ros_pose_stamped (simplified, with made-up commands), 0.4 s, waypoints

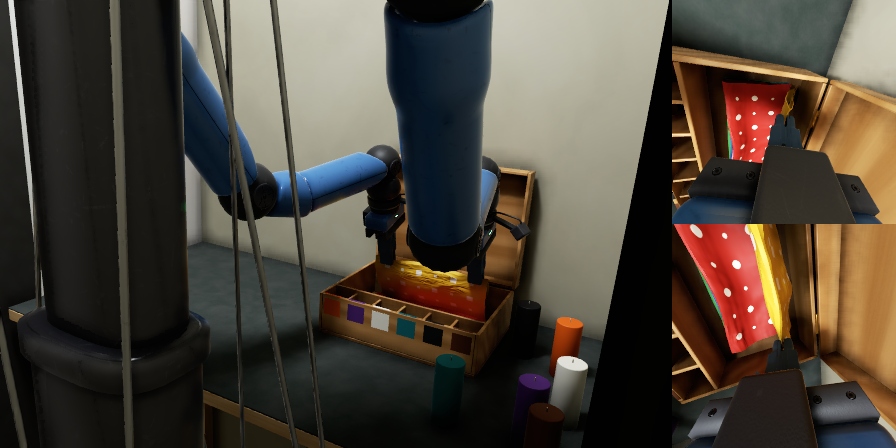R 638 -137 125, 27 0 -96, 96 0 27, 2. L 638 59 124, 27 0 -96, 96 0 27, 2. Base. Camera -446 -421 527, 84 47 -27, 50 -86 4
right_pose: {position: {x: 0.6383, y: -0.1371, z: 0.1253}, orientation: {x: 0.700, y: 0.701, z: 0.094, w: 0.096}}
right_gripper: {position: 0.0024}
left_pose: {position: {x: 0.6375, y: 0.0591, z: 0.1244}, orientation: {x: 0.701, y: 0.700, z: 0.095, w: 0.096}}
left_gripper: {position: 0.0022}
base: {forward: 0.0000, left: 0.0000, turn_left: 0.000}

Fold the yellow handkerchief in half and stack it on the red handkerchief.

right_pose: {position: {x: 0.6108, y: -0.1371, z: 0.1051}, orientation: {x: 0.704, y: 0.705, z: 0.063, w: 0.064}}
right_gripper: {position: 0.0007}
left_pose: {position: {x: 0.6111, y: 0.0591, z: 0.1048}, orientation: {x: 0.705, y: 0.703, z: 0.067, w: 0.064}}
left_gripper: {position: 0.0008}
base: {forward: 0.0000, left: -0.0001, turn_left: 0.000}
